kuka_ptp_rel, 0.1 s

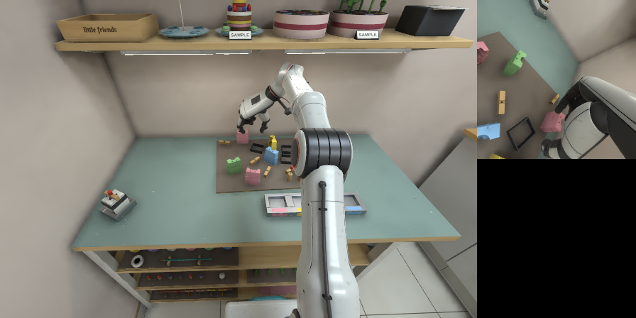R joints 4 43 51 10 89 -133, 804 63 114, 31 -7 -95, 1 100 -7, 41, tips 21 23 177, 21 110 178, 9 62 106, -14 57 94, -31 55 84. Torso joints 326. Base. Camera 27 154 621, 75 -3 -66, -3 -100 0

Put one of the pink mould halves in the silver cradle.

PTP_REL {A1 -0.87, A2 1.47, A3 -2.41, A4 0.26, A5 -0.82, A6 0.65}
GRIP(41.5)
